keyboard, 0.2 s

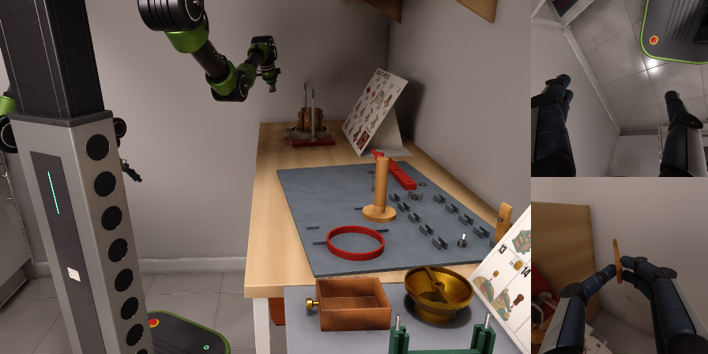R 21 239 1773, 11 46 88, -15 -87 47, 3, tips 0 -11 145, 12 9 146, -12 9 147. L -543 543 1338, 15 95 26, -49 30 -82, 126, tips 0 75 145, 12 -74 147, -12 -74 147. Base. Camera 1339, -1 36 93, 100 4 0

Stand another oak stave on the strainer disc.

R> a1 f19 s18 k7 q12 l9 x3
